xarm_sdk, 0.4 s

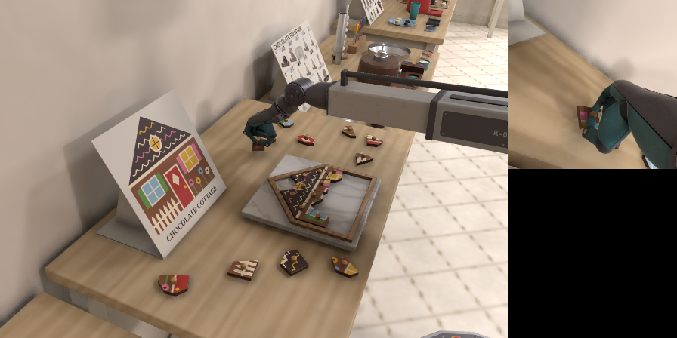R 849 189 32, 0 1 -100, 97 25 1, 0, tips 18 36 104, 19 58 104, 7 33 80, -8 30 72, -17 31 63. Base. Camera 29 1027 721, 59 -59 -55, -69 -72 4
arm.set_servo_cartesian([849.2, 188.9, 31.9, 179.6, -0.3, 104.7])
arm.set_gripper_position(0)
arm.move_thumb(17.7, 35.6, 104.1)
arm.move_index(18.9, 58.1, 103.8)
arm.move_middle(6.7, 32.9, 80.2)
arm.move_ring(-8.2, 30.1, 72.2)
arm.move_little(-16.5, 30.7, 63.0)
base.move(0.0, 0.0, 0.0)

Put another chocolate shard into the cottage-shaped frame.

arm.set_servo_cartesian([777.5, 169.9, 64.8, 180.4, -0.5, 77.6])
arm.set_gripper_position(1)
arm.move_thumb(17.7, 39.4, 101.5)
arm.move_index(20.0, 52.0, 100.5)
arm.move_middle(6.8, 31.5, 73.8)
arm.move_ring(-8.1, 28.4, 66.0)
arm.move_little(-15.5, 29.7, 59.0)
base.move(-0.1, 0.0, 0.0)
